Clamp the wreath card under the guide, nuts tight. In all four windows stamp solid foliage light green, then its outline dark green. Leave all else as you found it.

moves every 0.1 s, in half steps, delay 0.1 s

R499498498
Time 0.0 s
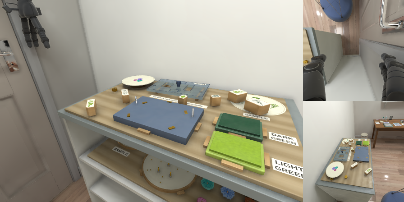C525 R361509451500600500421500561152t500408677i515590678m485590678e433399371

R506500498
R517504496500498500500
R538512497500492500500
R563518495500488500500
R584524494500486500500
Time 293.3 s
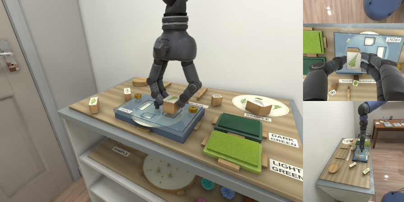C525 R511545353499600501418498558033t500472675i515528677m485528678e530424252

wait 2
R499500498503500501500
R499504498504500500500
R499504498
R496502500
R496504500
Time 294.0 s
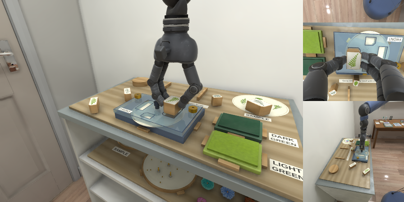C525 R511546352499600503418497558033t500472675i515528677m485528678e530425250

R496508500
R497508499
R497506499
R499502498
R499502498
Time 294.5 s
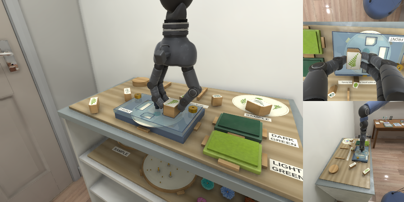C525 R511548353499600503418497558033t500472675i515528677m485528678e530426251

hold
hold
R499510498e500516493
R499516498
R500522500
R500514500
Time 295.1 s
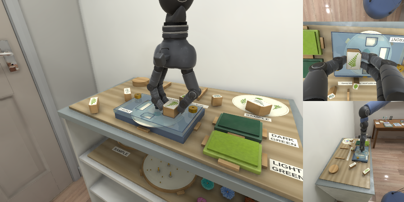C525 R511550352499600503418497558033t500473675i515528677m485529678e530428250

R499516498
hold
hold
R499502498
R500486500
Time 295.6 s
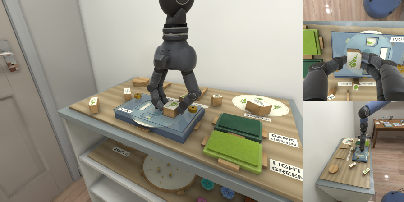C525 R511550353499600503418497557033t500473675i515528677m485529678e530428251

R503456501500498500500
R508430505502490499500
R526438512501470497500e501470502
R543464522499448498500e501476521
R561488532500432500500e504484533
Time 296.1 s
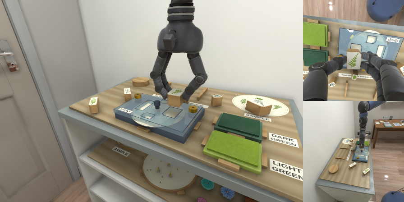C525 R515540354499600503411497545033t500473675i515528677m485529678e530424249

R571500537500424500500e504480540
R576502537500418500500e501478547
R574500538501416497500e501482549
R572502535501416497500e499492550
R571500537501418497500e498492556
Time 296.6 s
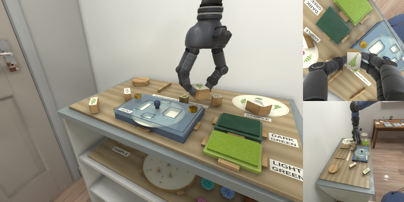C525 R534540364497600501403497476033t500473675i515528677m485529678e530418260

R573502536501418497500e495488563
R573502536501416497500e493490566
R573502536502416499500e490490570
R572500539502418499500
R573500536501418497500
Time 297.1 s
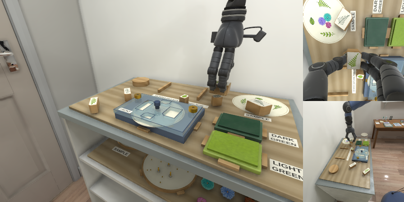C525 R555542373496600498446497416033t500473675i515528677m485529678e529415276

R572502535501416497500
R574502538501416497500
R568508535502422496500
R553520528502436496500
R534536516501458497500e486546552
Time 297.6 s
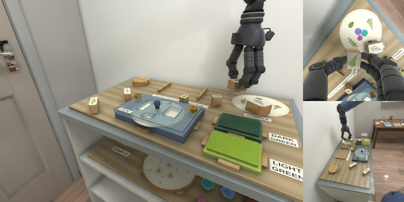C525 R574544382499600497515498401033t500473675i515528677m485529678e525413295

R514552507501480497500e493566533
R502554499e496562519
R498538497
R496516500
R494504499
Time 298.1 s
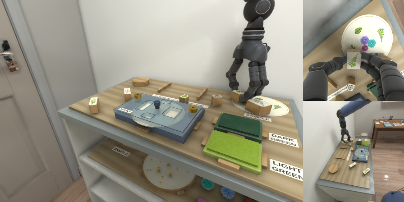C525 R578556384500600497528497404033t500473675i515528677m485529678e523423302

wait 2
R497498499
hold
Rt500523492i500481495m500481494
R497496499t500508498i500493499m500493499
Rt500499500i500501500m500501500
R497496499t500498500i500502500m500502500
Rt500497500i500503500m500503500
R497494499t500497500i500504500m500504500
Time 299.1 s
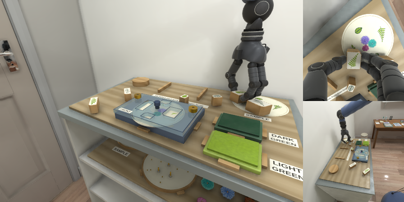C525 R578556384500600497528498404038t500470676i515531678m485531678e523423302

R497492499t500494500i500505500m500505500
R496482498
R494468499
R486450500500502500500t500498501
R471442499500508500500
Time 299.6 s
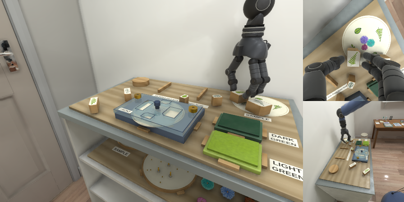C525 R578552384500600498528498404049t500464676i515536678m485536678e523421300

R443456496500518500500
R416476495501528502500
R396492493499534503500
R389494493498538501500
R385498495500540500500
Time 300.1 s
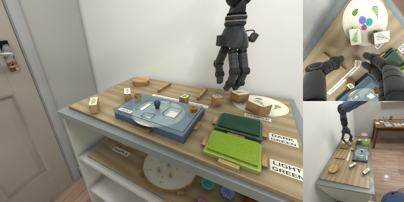C525 R559544383500600498507498400051t500463677i515536678m485536678e526416290

R384498493501540502500
R384498493499538503500
R384498493499538503500e504510491
R385498495501538502500
R386498492501540502500
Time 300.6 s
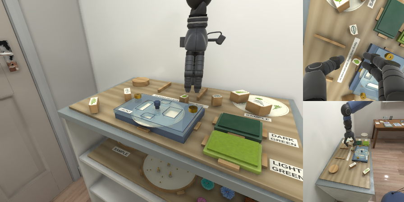C525 R527544382500600499468499405051t500463677i515536678m485536678e528419282

R386498492499540503500
R387498494498538501500
R385498495500538500500e497516518
R385496495500538500500e496510519
R386498492498538501500e494510528
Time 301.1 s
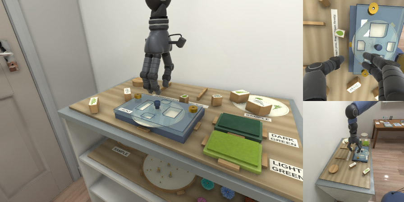C525 R498544381500600500437500422051t500463677i515536678m485536678e528422284

R385498495499538503500e493488540
R385500495500540500500
R387496494500540500500e489502543
R386496492498538501500e486506549
R388496496500538500500e483484563
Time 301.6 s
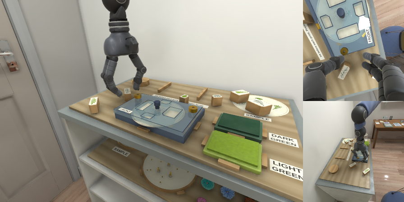C525 R471544380500600500416501446051t500463677i515536678m485536678e525421293

R390498495500538500500e480486565
R398498496500534500500e481498560
R417506493498528501500e482514547
R440512496498520501500
R465518497499512503500
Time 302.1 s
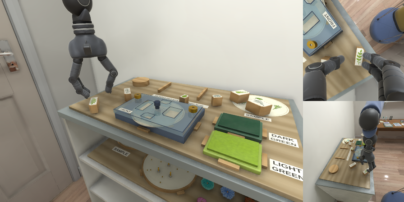C525 R445546379501600500403501474051t500463677i515536678m485536678e519421312

R485516498
R494510499500502500500
hold
hold
hold
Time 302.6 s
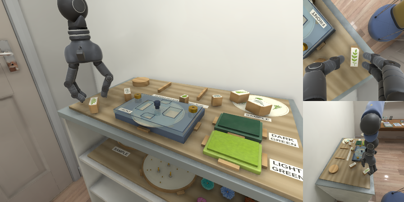C525 R444549379500600500403500477051t500463677i515536678m485536678e518423314

hold
hold
R494504502t500506500i500495500m500494500
R491512501
R491524501i500495500
R496530500t500503499m500497499
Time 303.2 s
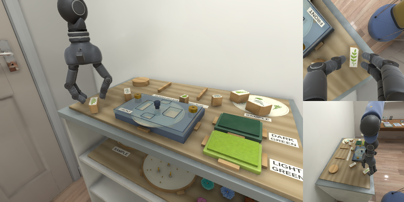C525 R443551379500600500403500477041t500468677i515532678m485531678e518424314

R498526501t500501500m500499500
R497516499
Rt500499500
hold
hold
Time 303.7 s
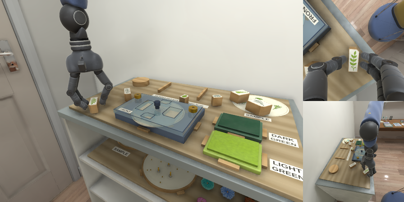C525 R442556379500600500403500477039t500469677i515530678m485530678e518429315

R498498501t500505500i500495500m500495500
Rt500505500
Rt500505500i500495500m500495500
Rt500505500i500495500m500495500
Rt500505500i500495500m500495500
Rt500505500i500495500m500495500
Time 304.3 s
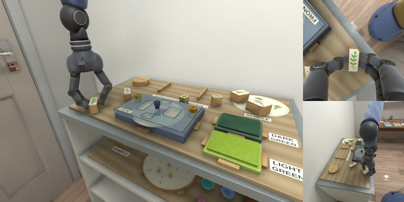C525 R443556379500600500403500477028t500474676i515525678m485524678e518429315

Rt500505499i500497499m500496499
Rt500516493i500488495m500487495
Rt500527487i500479492m500479491
Rt500530485i500477491m500476490
R497490499t500530486i500476491m500475490
R497478499
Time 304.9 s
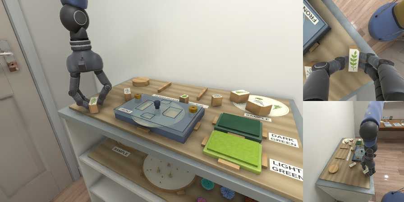C525 R443556379500600500403500477021t500478676i515522678m485522678e518429315

R499458498500498500500t500529486
R504438495500496500500e510458482
R522436486500490500500e516450466
R547450473500480500500
R572474456498470501500
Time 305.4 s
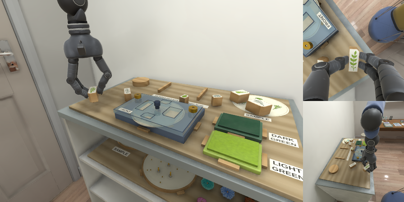C525 R446544377500600501404500471021t500478676i515522678m485522678e519420311

R588488448498464501500
R593496445500460500500e531486392
R595498444500460500500
R593496445499460498500
R593498445499460498500
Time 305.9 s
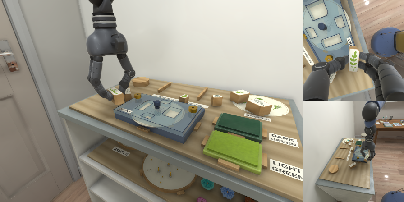C525 R470542363499600500419499441021t500478676i515522678m485522678e527416285

R594496447500460500500e512488397
R596498443500460500500
R595498444500460500500
R595498444499458498500
R595496444499458498500e498496416
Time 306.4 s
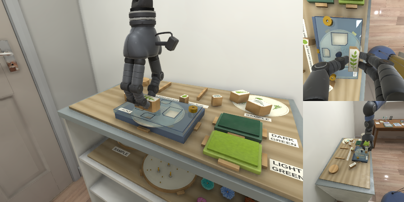C525 R495542348499600500446499416021t500478676i515522678m485522678e530414258

R595498444499460498500e497494417
R595496444499460498500e495494425
R595496444499460498500e493500426
R593496445499460498500e492498436
R593500445499460498500e492504439
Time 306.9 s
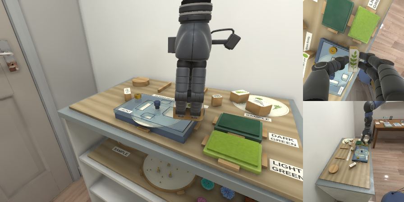C525 R520542333499600499480499402021t500478676i515522678m485522678e528412238

R589496450501462497500e491502449
R575500454499466498500e493502459
R554510466499474498500
R532528480499484498500
R515542490
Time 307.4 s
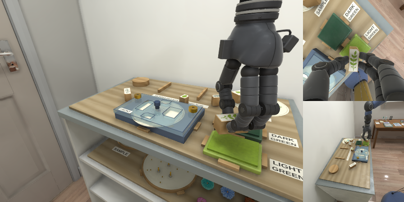C525 R540544322500600498509498400021t500478676i515522678m485522678e526413226

R503542498
R497532499
R496522500
R496514498
hold
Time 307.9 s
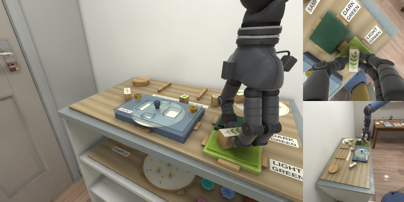C525 R542552321500600498510498401021t500478675i515522677m485522678e527416228

hold
hold
R496502498
R494488499
R489466505500496500500
R479444516500490500500
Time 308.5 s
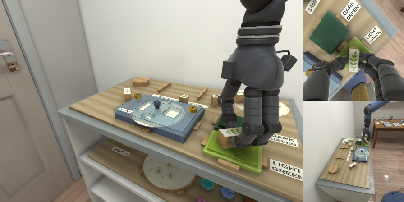C525 R542552321500600498510498401021t500478675i515522678m485522678e527416228

R456446535502482499500
R435462554500472500500
R423476566500464500500
R419484571498462501500
R417486570500462500500e508490576
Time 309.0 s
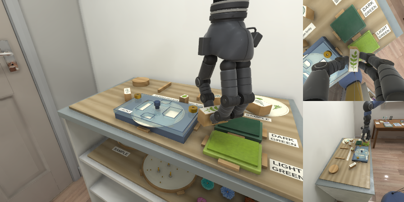C525 R530542331501600499529498404021t500478675i515522678m485522678e528413234

R415484571501462502500e506486577
R415484571501460502500e504488581
R415484571501460502500e502490584
R417484570500462500500e500490585
R418484569500462500500e497492585
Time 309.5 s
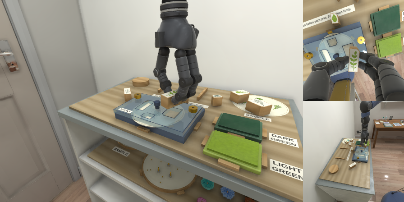C525 R509539350502600499561498421021t500478675i515522678m485522678e530409256

R424492563500464500500e493496585
R433502555501470502500e491502575
R453518537501478502500
R471534521501486502500
R487536509
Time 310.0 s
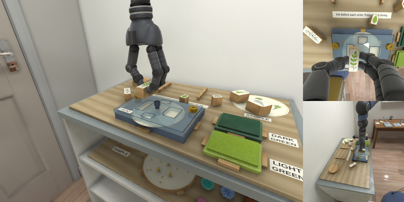C525 R492539366502600499581498442021t500478675i515522678m485522678e528408277

R494524502
R497508499
hold
hold
hold
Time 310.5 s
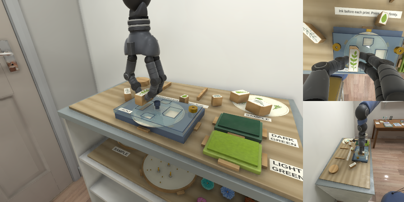C525 R490545367501600499583499444021t500478675i515522678m485522678e528411279

hold
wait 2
R496502500498498497500
R496508500495498496500
R496508500495498496500
R497506499
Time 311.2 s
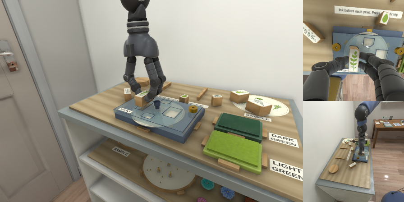C525 R490546367503600497583496445021t500478675i515522678m485522678e528411282

R499504498
R499506498
R497506499
R496506500
hold
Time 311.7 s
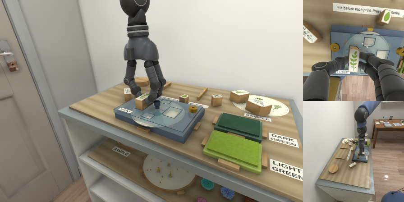C525 R490548367503600497583495445021t500478675i515522678m485522678e528413283

R498502501
hold
hold
R498504501
R497512499
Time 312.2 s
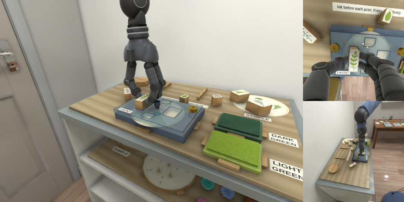C525 R490549367503600497583495445021t500478675i515522678m485522678e528413284

R497516499
R498516501
hold
hold
hold
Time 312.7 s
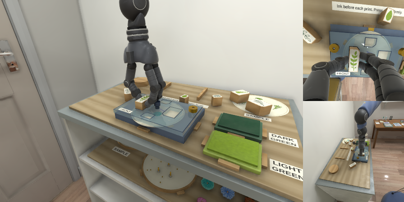C525 R490550367504600497583495445021t500479675i515522678m485522678e527414284

R498502501
R497486499
R494458502500506500500e500476493
R488432503500514500500e498462494
R468440506500538500500e498476504
R449468509500562500500e496500519
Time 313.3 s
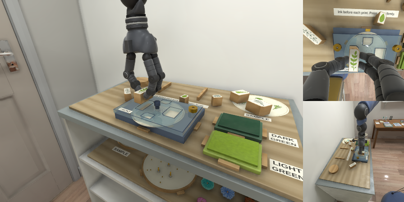C525 R489542368503600497579496439021t500479675i515522678m485522678e527410283

R439492513500578500500e493518533
R437502517500584500500e494524532
R438506514498586501500e494524532
R436506515498588501500
R435504513500588500500
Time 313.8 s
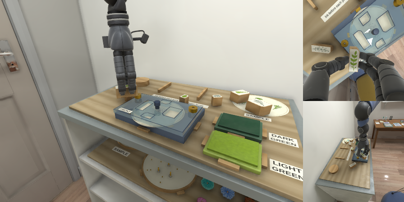C525 R474541371500600495519496402021t500479675i515522678m485522678e526412291

R435506513500586500500
R436504515500586500500
R436506515500588500500e492526529
R436506515500588500500e490522533
R435504513500586500500e489526531
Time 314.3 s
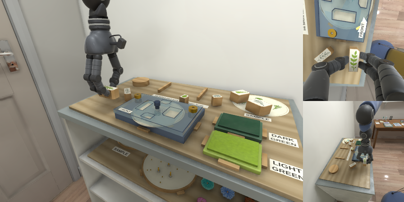C525 R457543375497600497443496418021t500479675i515522678m485522678e524419300

R435504513500584500500e489522531
R443514511500578500500e486500537
R452526510500566500500e487504535
R471542507500542500500e489522524
R485556502500518500500
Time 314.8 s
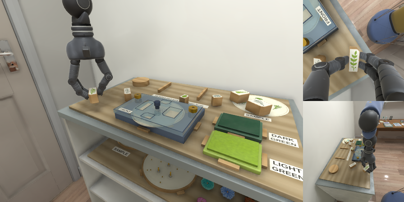C525 R443547379496600500404496471021t500479675i515522678m485522678e520422310

R497546499
R499528498
R497512499
hold
hold
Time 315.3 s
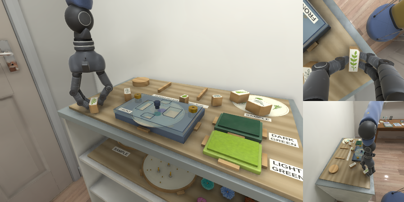C525 R443556379496600500403496475021t500479675i515522678m485522678e519429312

hold
R497500499t500515494i500487496m500487496
R497498499t500499500i500499500m500499500
Rt500499500i500501500m500501500
Rt500498500i500503500m500503500
Rt500497500i500504500m500504500
R497494499t500494500i500506500m500507500
R497480499t500493501m500505500
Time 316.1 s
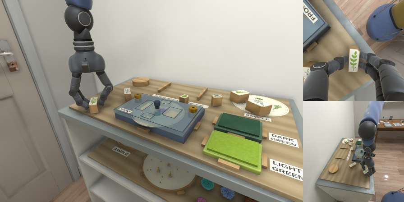C525 R443556379496600500403496475028t500475676i515525678m485525678e519429312

R498468501t500496501i500503500
R508460509502502499500
R524460518
R548472538499504498500e505472492
R569488556498506497500
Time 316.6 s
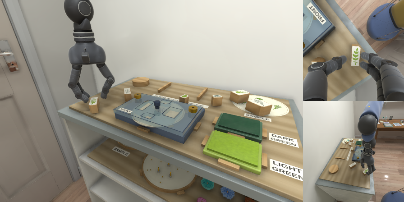C525 R445549381496600501403496476038t500469677i515530678m485530679e520424311

R580496565500506496500t500499500
R581498564501504494500
R571496555501504494500
R554496544500504496500e496496512
R533498529e496496512
